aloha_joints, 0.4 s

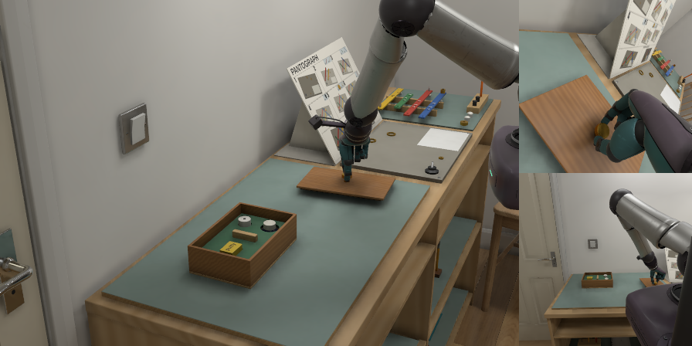R joints -23 60 -44 110 8 8 69, 483 -194 56, 0 0 -100, 24 -97 0, 10, tips 15 28 124, 15 63 125, 7 44 69, -10 40 61, -21 39 55. Torso joints 798. Base. Camera 266 1434 768, 24 -88 -40, -97 -26 -2
[-0.395, 1.044, -0.767, 1.928, 0.136, 0.145, 1.200, 0.11, 0.015, 0.028, 0.124, 0.015, 0.063, 0.125, 0.007, 0.044, 0.069, -0.010, 0.040, 0.061, -0.021, 0.039, 0.055, 0.798, 0.000, 0.000, 0.000]

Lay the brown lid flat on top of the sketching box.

[-0.543, 0.841, -0.822, 2.003, 0.019, 0.144, 1.064, 0.00, 0.016, 0.041, 0.120, 0.017, 0.051, 0.121, 0.007, 0.044, 0.065, -0.010, 0.041, 0.057, -0.021, 0.040, 0.052, 0.798, 0.000, 0.000, 0.000]
